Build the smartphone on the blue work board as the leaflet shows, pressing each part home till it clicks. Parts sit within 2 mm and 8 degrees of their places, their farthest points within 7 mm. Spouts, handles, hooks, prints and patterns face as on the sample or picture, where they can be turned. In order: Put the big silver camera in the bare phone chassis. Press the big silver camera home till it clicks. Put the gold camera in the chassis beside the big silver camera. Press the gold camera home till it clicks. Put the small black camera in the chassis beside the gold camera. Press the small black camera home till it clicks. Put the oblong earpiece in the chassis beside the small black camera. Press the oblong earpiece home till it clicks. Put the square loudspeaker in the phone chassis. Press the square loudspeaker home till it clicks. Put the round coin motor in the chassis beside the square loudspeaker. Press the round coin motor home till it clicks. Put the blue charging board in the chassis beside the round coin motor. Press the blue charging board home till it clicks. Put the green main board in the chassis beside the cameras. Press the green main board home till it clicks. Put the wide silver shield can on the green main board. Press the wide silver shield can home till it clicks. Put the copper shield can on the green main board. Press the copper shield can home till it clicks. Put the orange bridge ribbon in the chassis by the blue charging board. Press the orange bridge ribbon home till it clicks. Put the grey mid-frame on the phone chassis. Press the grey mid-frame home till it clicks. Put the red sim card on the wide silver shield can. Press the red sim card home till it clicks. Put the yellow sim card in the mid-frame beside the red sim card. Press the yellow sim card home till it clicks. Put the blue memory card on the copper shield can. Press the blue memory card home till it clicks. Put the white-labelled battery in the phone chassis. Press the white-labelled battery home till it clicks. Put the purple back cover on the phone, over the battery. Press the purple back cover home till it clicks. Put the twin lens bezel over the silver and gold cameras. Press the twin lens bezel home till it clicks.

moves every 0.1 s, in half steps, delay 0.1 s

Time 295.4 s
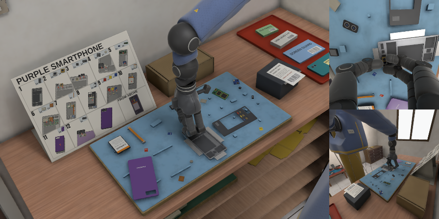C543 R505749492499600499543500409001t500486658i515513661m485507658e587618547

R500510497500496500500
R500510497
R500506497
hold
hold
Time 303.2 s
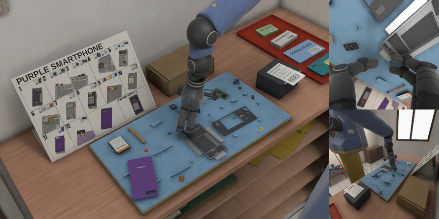C543 R503749499480598503483499401028t500475659i515527667m485523660e600615552

Ri500503500
Ri500502499
Ri500496494
Ri500494493
R502498496500496500500i500494494
R502500490500482494500
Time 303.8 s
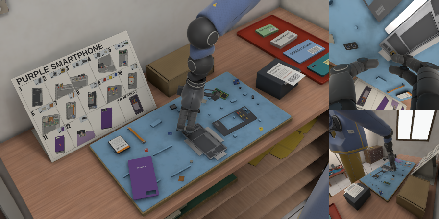C543 R503748499479598503484500401026t500475659i515525662m485522660e600614552

R502500484503466489500
R502498482503460486500e466482485
R503498483503460486500e465480484
R502498484503460486500e465482484
R503500483502460484500e458486479
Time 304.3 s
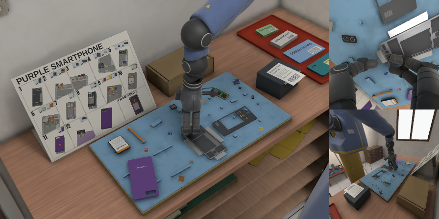C543 R504749496489599500517502401025t500475659i515523660m485522660e591610548

R505500482502460484500e457488478
R502498484502464487500e461490479
R500498489502480493500e478494488
hold
hold
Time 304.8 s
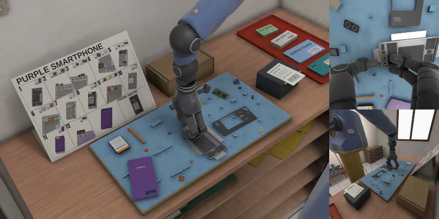C543 R505749492500600500545500411025t500475659i515523660m485522660e583606543

hold
hold
R499496499500500503500
R494496503498500510500
R490498507495500518500
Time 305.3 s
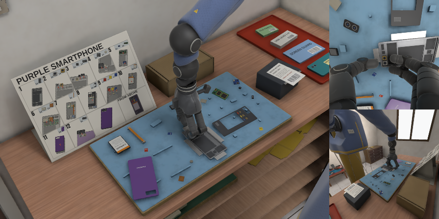C543 R504749493498600499544500410025t500475659i515523660m485522660e586607545

R488500508494500522500
R487498510494500525500
R487498510494500525500
R487500507494500522500
R491502503495500515500
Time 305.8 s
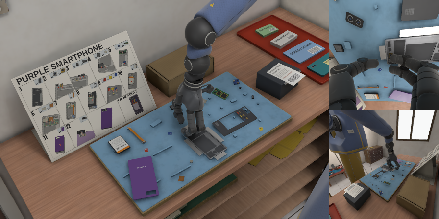C543 R501749495477597494544505410025t500475659i515523660m485522660e602614553

R497504500
R499510496
R499518493e493510498
R500530494e490518498
R500542497i500503504
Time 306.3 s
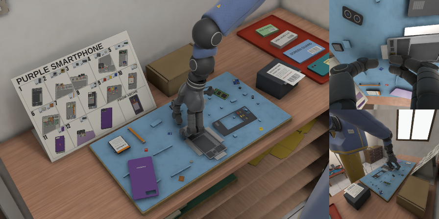C543 R500751495473596492544505410023t500475659i515520655m485522660e603616553

R500540500i500505507
Ri500508512m500502502
R500534506i500510514m500503503
Ri500511515m500504504
Ri500512516
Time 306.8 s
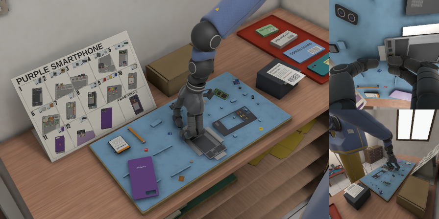C543 R500753494474596491543503410021t500476659i515517651m485521657e602617553

R501530504i500513517m500504505
R500510506i500514518m500505505
R501490507i500515518
R501482501i500515514m500501501
R502482496m500498498
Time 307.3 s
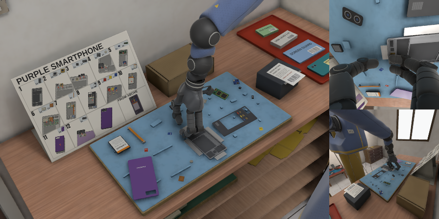C543 R500750496475596492543504410026t500476659i515522663m485525663e604614553

R502488493
Ri500509503m500498498
Ri500505500
Ri500502498
Ri500499497
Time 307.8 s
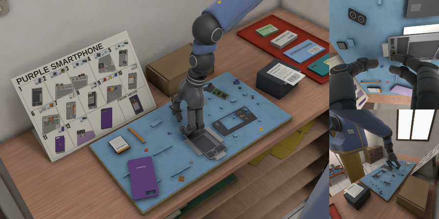C543 R500748496473596492544505410030t500475659i515532668m485523660e605614553

Ri500498497
R502498496502500496500i500493495
R509500489506500483500i500493495
R516502482508500470500i500494496e416466464
R517504481511500465500e402468455
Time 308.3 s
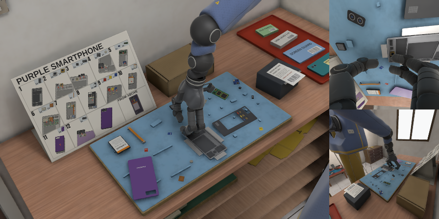C543 R502748495481598494544504410026t500475659i515525662m485523660e595610549

R516502482509500466500e413480458
R510500488505500479500
hold
hold
hold
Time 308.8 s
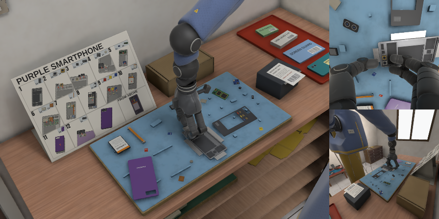C543 R505749492499600499544500410025t500475659i515523660m485523660e584607544

hold
hold
hold
R497498497
hold
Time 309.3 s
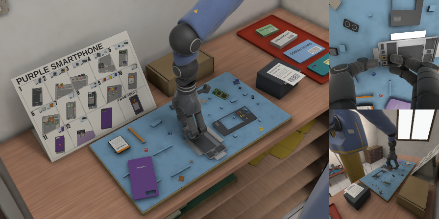C543 R505749492500600499545500411025t500475659i515523660m485523660e583606543

R500498497
hold
hold
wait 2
R500496503507492496500
R498496513514476489500
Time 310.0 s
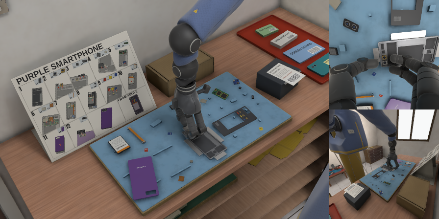C543 R505749493501600501547501412025t500475659i515523660m485523660e581606542

R497498517520466484500
R500498517523464484500
R501496518524464488500
R501496518526464489500e439476450
R501500513519474491500e451484461
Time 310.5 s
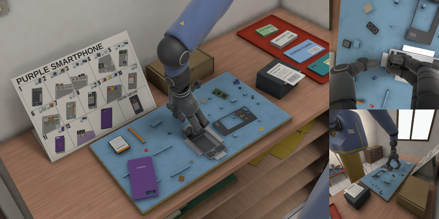C543 R505749499509597524574509434025t500475659i515523660m485523660e565598530

hold
R501506499503498500500
R504514499
R503524497
R501538499
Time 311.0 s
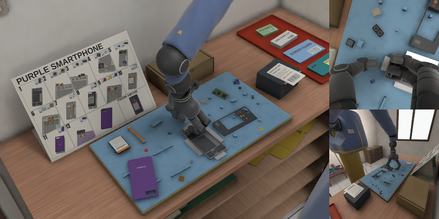C543 R506751500509596527578510438024t500475659i515523660m485520656e562599528

R500540500m500503506
R497534500m500503507
Rm500505510
Rm500507511
R493530501m500508513
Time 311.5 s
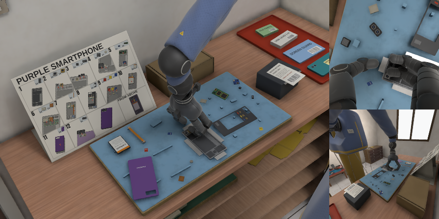C543 R506753499509596525578509438022t500476659i515523659m485517650e563601529

Ri500500502m500509514
R494530500m500509516
Rm500510517
R494516500i500499502m500511517
R492492500
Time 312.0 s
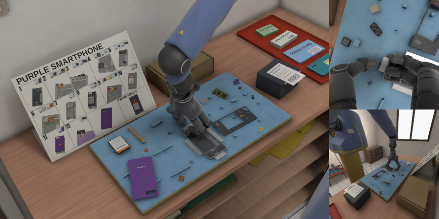C543 R506752500509597524578508438023t500476659i515523661m485519654e564600530

R493482501i500499500m500513516e486480483
R497480497i500500499m500512511e488482484
R502484496
R504492496m500507503
hold
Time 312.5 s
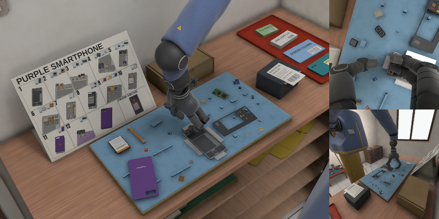C543 R505747500509596527578510438028t500475659i515523660m485529668e564596528

Rm500504500
Rm500501499
Rm500499497
R499498496500502500500m500497496
R500500489493512504500m500494494
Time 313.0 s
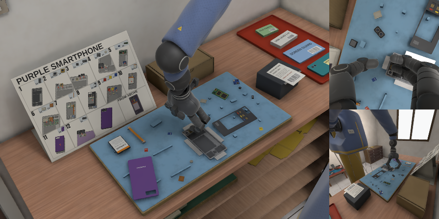C543 R505748500509596527577510437028t500475659i515523660m485529666e563596528

R499502482484526509500m500494495
R502502479480534514500
R501504477478536515500m500498498
R501504477476536515500m500499499
R499504476477534514500e562538545
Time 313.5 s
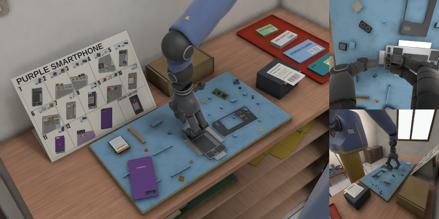C543 R505749494503600507553504416025t500475659i515523660m485523660e577604539

R500500483484524509500e545522529
Re521512513
hold
hold
hold
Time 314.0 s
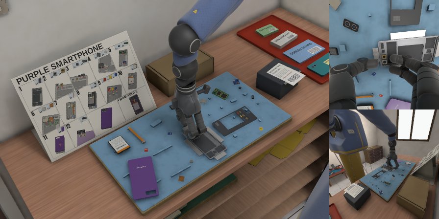C543 R505749492500600500544500410025t500476659i515523660m485523660e583606543

hold
R501500499
R503500500
hold
hold
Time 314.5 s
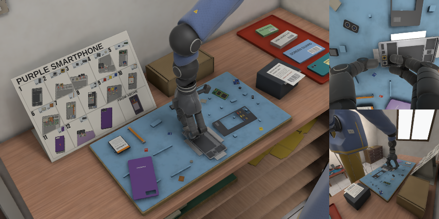C543 R505749492500600500544500410025t500476659i515523660m485523660e583606543

hold
R500496497t500493500i500507500m500507500
R502496496t500487503i500514504m500514504
R507496490499494499500t500488503i500513504
R513498488499488499500
R516498485499486499500
R516498482497486497500
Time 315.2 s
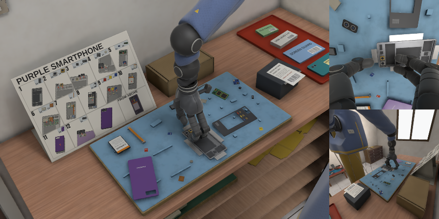C543 R507749491500600499549499413051t500463662i515536664m485536664e584606543

R515498483497486497500
R515500483496488498500
R515498483496488498500
R516498485499488499500
R509500489499492499500
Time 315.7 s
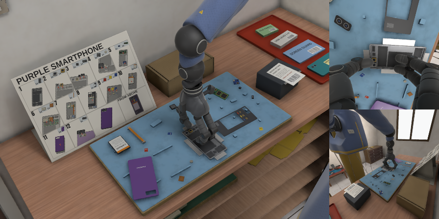C543 R511749487502600496559495419052t500462662i515537664m485537664e585606544

R502502493
R500502497
R499502499
R499502499
R500504497
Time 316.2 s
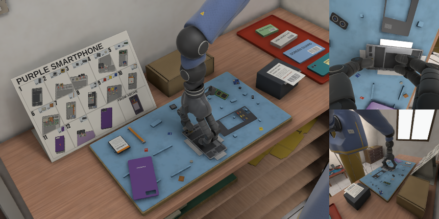C543 R512750486503600495562494421052t500462662i515537664m485537664e585607544

hold
hold
hold
R500496497
R500492497t500499500
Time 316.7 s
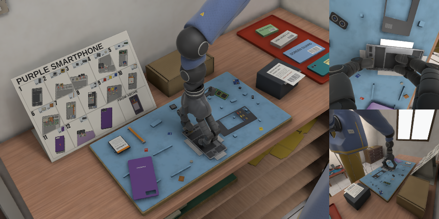C543 R512750486503600496562495421052t500462662i515537664m485537664e585607544

hold
hold
Rt500500501
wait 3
R500496497
hold
hold
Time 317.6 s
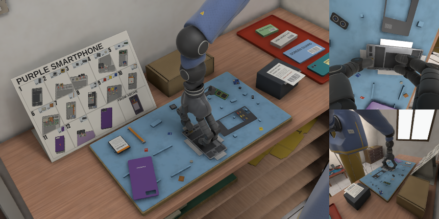C543 R512750486503600495562494421053t500462663i515537664m485537664e585606544

hold
R499494496t500499502i500503503m500503503
R499492493e497490497
Re497490497
R500496497i500500501m500500501
hold
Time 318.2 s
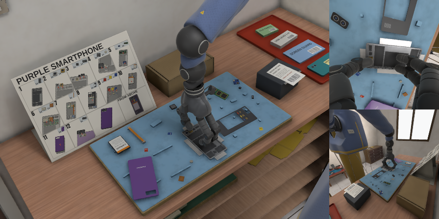C543 R512749485503600495562494421057t500460665i515540667m485540667e584604543

hold
Rt500499501
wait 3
R500500497
R500504497
R499508499
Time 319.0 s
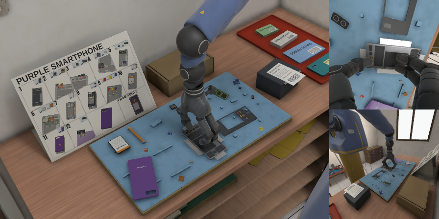C543 R512749486503600495562495421057t500460665i515539667m485539667e584604543

R499512499
R500516497t500498501
R500514497t500497502
Rt500496503
Rt500495504
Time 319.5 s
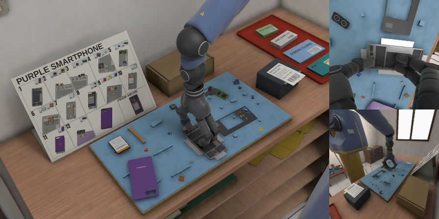C543 R512750486502600497562496421055t500462663i515539667m485539667e584605543

hold
R503512494t500494505
R502520496
R502526496t500493506
R504526496t500492506
R504524493496498496500
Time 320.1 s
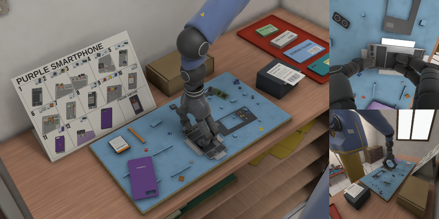C543 R511750487501600498561498421054t500463663i515539667m485539667e584606543

R504524493
hold
R504520493
R504508493
R506494492
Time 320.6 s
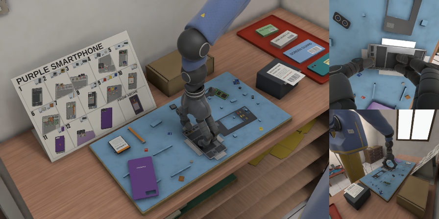C543 R511750486501600498562498421055t500462663i515539667m485539667e583605543

R504484493t500493504
R502478496
R502482496t500500499
Rt500504498
Rt500504498
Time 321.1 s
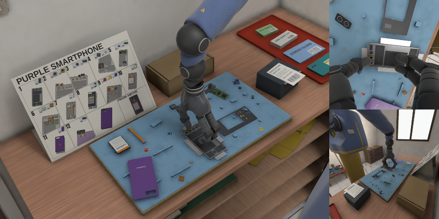C543 R512747486503600496562495422061t500456668i515539667m485539667e585603543

hold
R501498501t500503497i500496494m500496494
R512494516t500512493i500488493m500488493
R526492533501500501500t500511493i500488494m500488494
R541492555t500508495i500490497m500490497e557490523
